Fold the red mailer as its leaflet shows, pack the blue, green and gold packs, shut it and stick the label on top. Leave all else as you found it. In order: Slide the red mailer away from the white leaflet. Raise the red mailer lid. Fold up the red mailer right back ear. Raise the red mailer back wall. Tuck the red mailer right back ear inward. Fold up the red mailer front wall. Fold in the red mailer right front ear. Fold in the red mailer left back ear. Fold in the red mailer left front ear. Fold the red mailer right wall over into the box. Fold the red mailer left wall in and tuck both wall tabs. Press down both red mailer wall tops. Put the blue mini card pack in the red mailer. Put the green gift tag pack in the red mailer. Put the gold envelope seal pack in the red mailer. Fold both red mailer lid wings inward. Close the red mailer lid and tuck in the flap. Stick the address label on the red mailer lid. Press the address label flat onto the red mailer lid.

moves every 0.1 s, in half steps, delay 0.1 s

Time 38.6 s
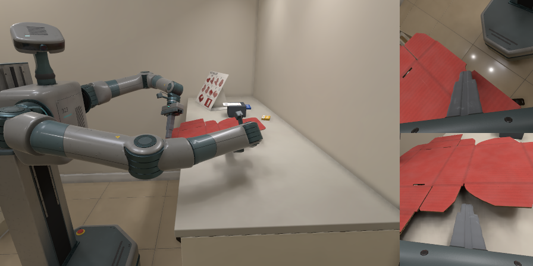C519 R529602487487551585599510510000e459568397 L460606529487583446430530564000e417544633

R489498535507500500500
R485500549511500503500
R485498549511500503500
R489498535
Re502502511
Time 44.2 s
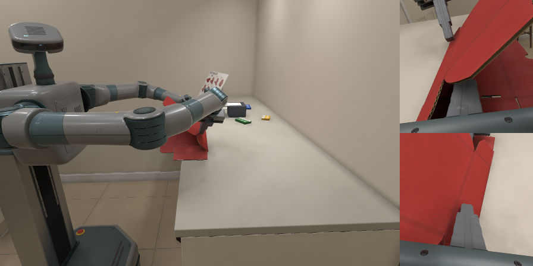C519 R501593513480571568598515514000e461551403 L490601544508533406400501492000e408561638

R547504431533492524500
R538514425524498520500
R531518425511504514500
R520516429490512506500e492488460
R510512433474516500500
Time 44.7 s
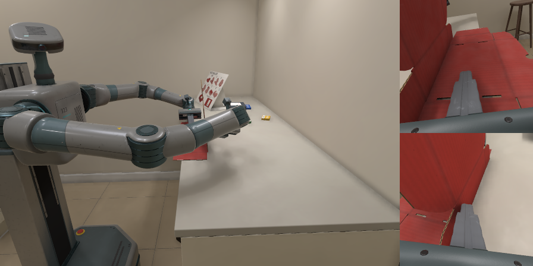C519 R510594500468552579594526521000e461563401 L490601544508533406400501492000e408561638

R506506433463520497500
R504504434458522497500
R505502443458522497500
R503500456457522496500
R501496467457522496500
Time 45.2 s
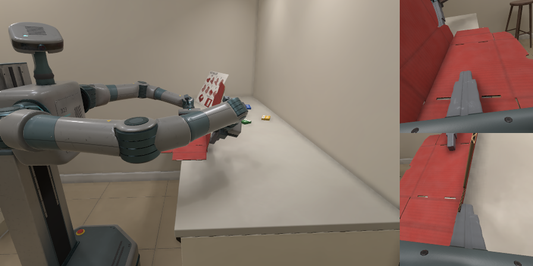C519 R512595486479570568596528501000e458552390 L490601543508533406400501492000e408561638

R496494474459520495500
R476498487468514494500
R452506501478506490500
R436512518483502487500
R433512532487498487500
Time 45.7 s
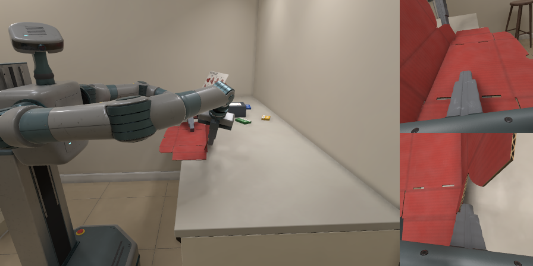C519 R509595481491587549596521481000e456538387 L490601544508533406400501492000e408561638

R442512547485498488500
R454514559484498489500e508458547
R468516566478498487500
R478518572477498489500
R494518574477498489500
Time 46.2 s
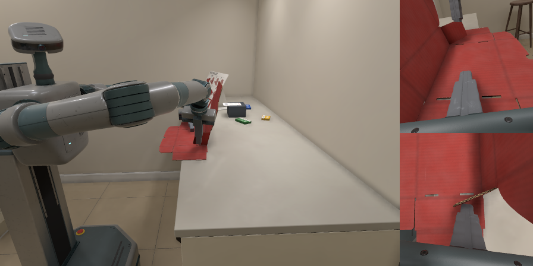C519 R497598491500592538598509480000e456530392 L490601543508533406400501492000e408561638

R505520574481498488500
R523518568487500487500
R530516557494500487500
R527508537498500489500
R516504518
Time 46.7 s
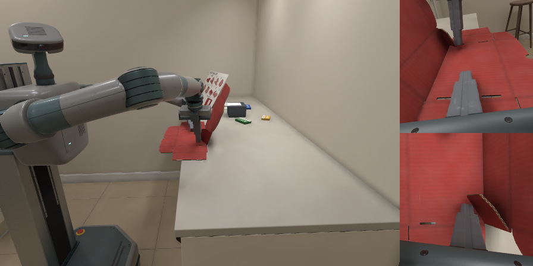C519 R498602506508596526598497481000e459525412 L490601544508533406400501492000e408561638

R508502505
R505500501
hold
hold
R503502501
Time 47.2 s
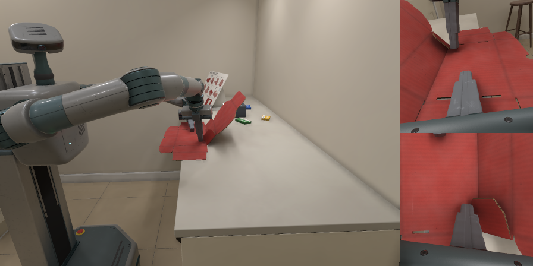C519 R501602509510596526598495481000e459525415 L490601544508533406400501492000e408561638

R503502501
R504502502
hold
R503500501
R504500500
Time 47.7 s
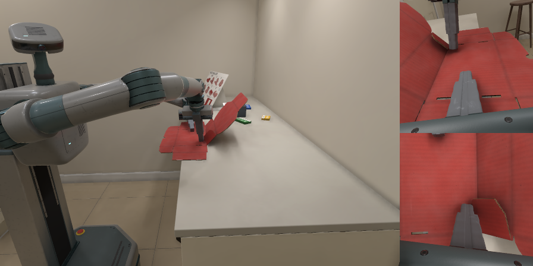C519 R501602509510596526598495481000e459526416 L490601544508533406400501492000e408561638

hold
hold
hold
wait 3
R503502498
hold
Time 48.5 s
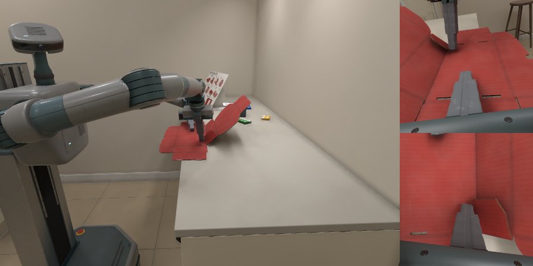C519 R502602509510596526598495481000e459526416 L490601544508533406400501492000e408561638

hold
hold
R477494474500502504500
R458486446505504511500
R455478419512504516500
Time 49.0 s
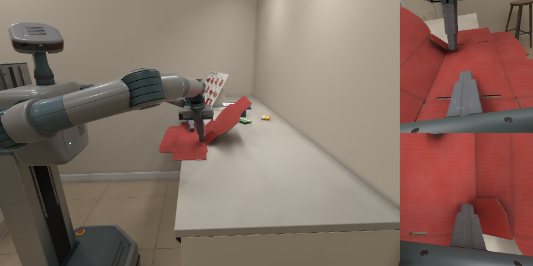C519 R501603508510596526598495481000e459526415 L490601544508533406400501492000e408561638

R470478408519502516500
R472480409521500515500
R463484420518502510500e469514388
R441490457504504500500e472482431
R420498495490508487500e479446485
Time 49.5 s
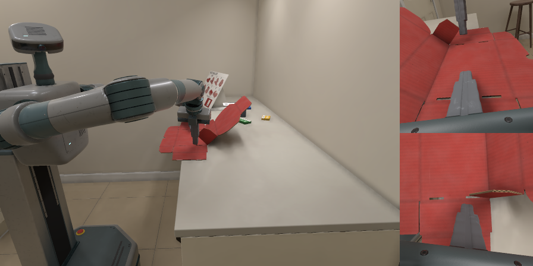C519 R493598490501593537597507479000e455528390 L490601543508533406400501492000e408561638

R408504530479510478500e488416542
R408506545473514472500e492402582
R409504551470514469500
R411504550470516469500
R411504550470516469500
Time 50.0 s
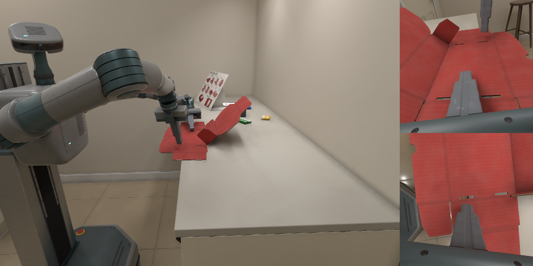C519 R475598494519595524595489471000e451512398 L490601544508533406400501492000e408561638

R411504550471516468500
R411502550471514468500
R412506552472514470500e451444696
R422526557479510478500e456476684
R440550560486508485500
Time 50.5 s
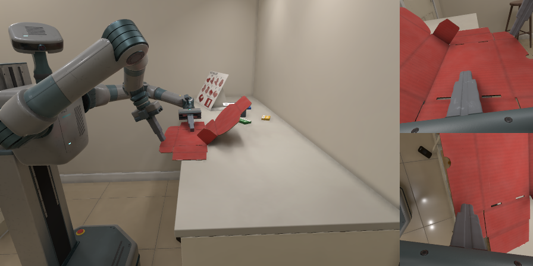C519 R457599504540591502587462467000e445495435 L490601544508533406400501492000e408561638

R476562545
R507560524
R525540506
R527516498
R521484499499500503500
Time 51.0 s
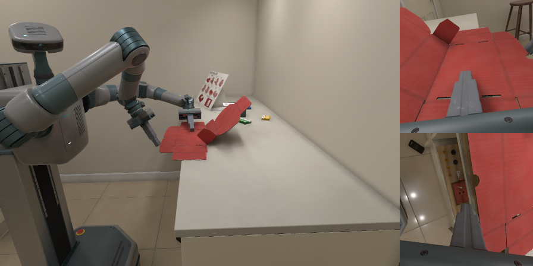C519 R450610514548587492581452467000e443500457 L490601544508533406400501492000e408561638

R518458498500500504500
R521440499501500506500
R531432500501500506500
R542434500501502506500
R551438499500502504500
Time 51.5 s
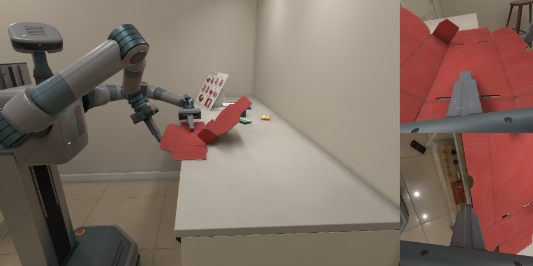C519 R453604513546589492583455467000e443497450 L490601544508533406400501492000e408561638

R560452494500502504500e502488457
R565466488501500506500e506498456
R573482486
R576498486
R576516491
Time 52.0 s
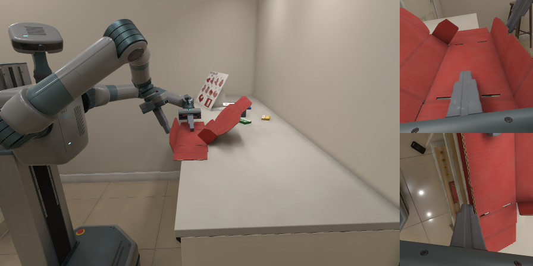C519 R465593513540591492585460466000e444495441 L490601544508533406400501492000e408561638

R570530495
R549528496
hold
hold
R505502497
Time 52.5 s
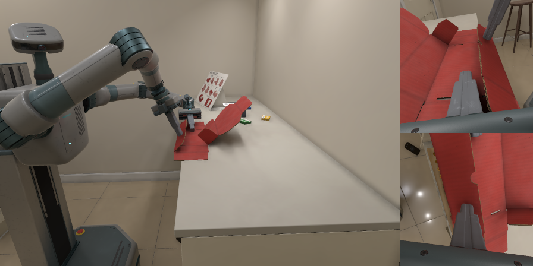C519 R477596512540591493585460466000e448501439 L490601544508533406400501492000e408561638

hold
R502502492500500500500
R482496474507496500500
R460492450516490500500
R445498426526488500500
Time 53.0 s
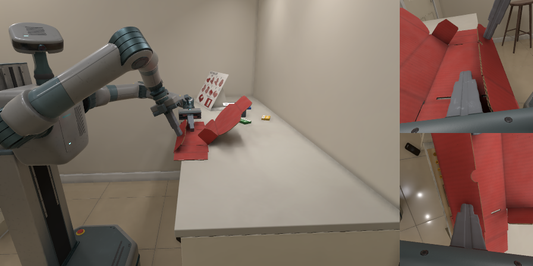C519 R475596510541591495585460466000e448500438 L490601544508533406400501492000e408561638

R448506415531486500500
R459510410530490507500e498514339
R471506410527494514500e491524339
R478498415524496523500e482532344
R487494426519498528500
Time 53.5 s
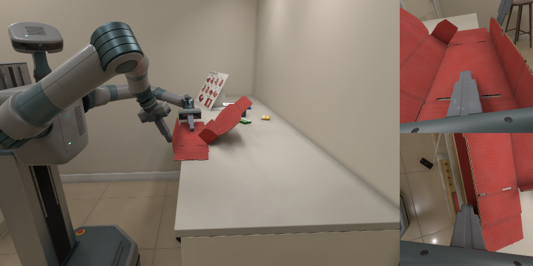C519 R466596492537591518589471466000e447500407 L490601544508533406400501492000e408561638

R514498449512500528500
R542504477506500522500
R564510505502500515500
R570512525501500513500
R566514539500500512500
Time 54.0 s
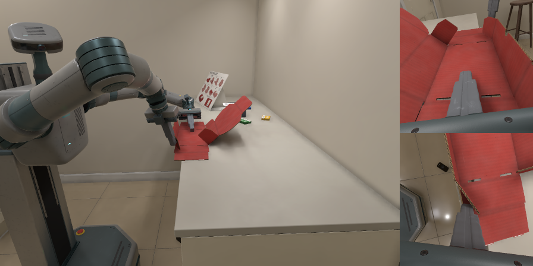C519 R470596484522594525593488465000e446509387 L490601543508533406400501492000e408561638

R557514552500500512500
R545516562500502512500e532526567
R528518569501502513500e530526573
R508518575500500516500e529526574
R492516575500500516500e525526571
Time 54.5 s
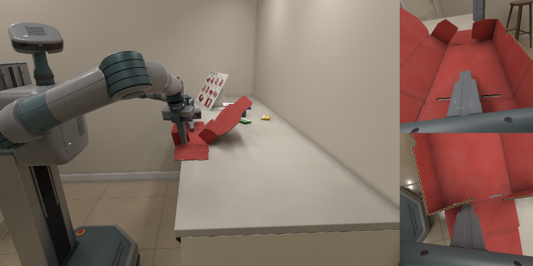C519 R482600497511596525593499464000e453515399 L490601543508533406400501492000e408561638

R477514566502500515500e519520561
R469512552501500513500
R474508530
R485504514
R495502503501500502500
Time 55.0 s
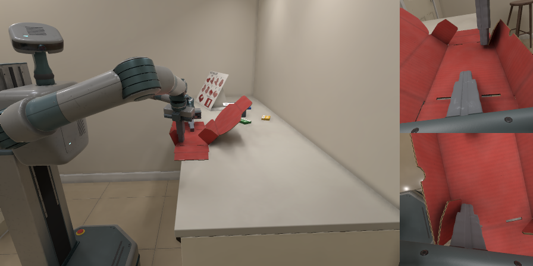C519 R478602509501597525593508464000e457519411 L490601544508533406400501492000e408561638

R498502501
R498500501
hold
R498500501
hold
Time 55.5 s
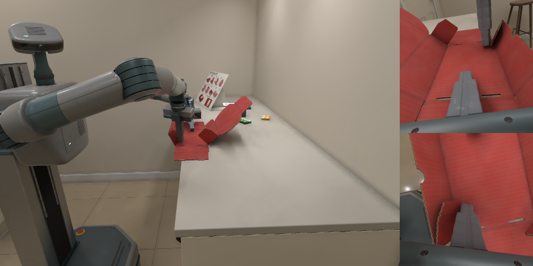C519 R477602509501597526593509464000e457519411 L490601544508533406400501492000e408561638

R498500501
hold
R498502501
hold
R498500501501500502500
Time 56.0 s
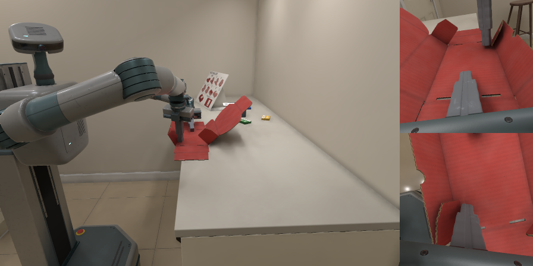C519 R477603509501597526593509465000e457519412 L490601544508533406400501492000e408561638

hold
R500500500
hold
hold
R524494471500500493500
R543486441500498484500
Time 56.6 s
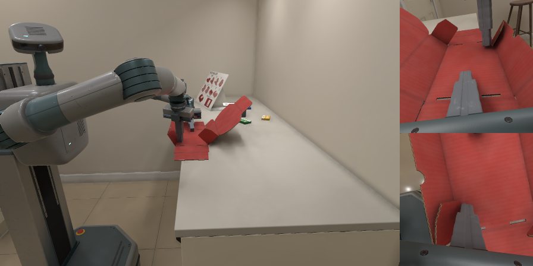C519 R476603509500597526593509465000e457520412 L490601544508533406400501492000e408561638

R541480409500500477500
R524478401500500477500
R530488416498500482500
R547504439
R547526466498500497500
